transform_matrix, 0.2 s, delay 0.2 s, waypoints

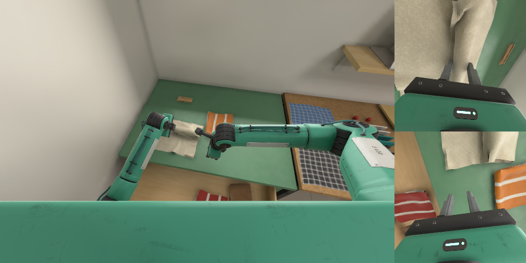R 462 -58 853, 18 20 -96, 96 -23 14, 34. L 626 144 819, 47 -12 -87, 85 -21 49, 36. Base. Head 0 55. Camera 127 0 1505, 57 0 -82, 0 -100 0
right matrix: 0.196 0.963 0.184 0.462 0.951 -0.232 0.204 -0.058 0.239 0.135 -0.962 0.853; gripper: 0.034
left matrix: 0.239 0.849 0.472 0.626 0.971 -0.207 -0.119 0.144 -0.003 0.487 -0.874 0.819; gripper: 0.036
base: 0.000 0.000 0.000
head: 0.000 0.961

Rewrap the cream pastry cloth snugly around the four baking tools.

right matrix: 0.196 0.963 0.184 0.462 0.951 -0.232 0.204 -0.057 0.239 0.135 -0.962 0.853
left matrix: 0.239 0.815 0.528 0.627 0.971 -0.198 -0.134 0.144 -0.004 0.545 -0.839 0.819; gripper: 0.031
head: 0.000 0.958
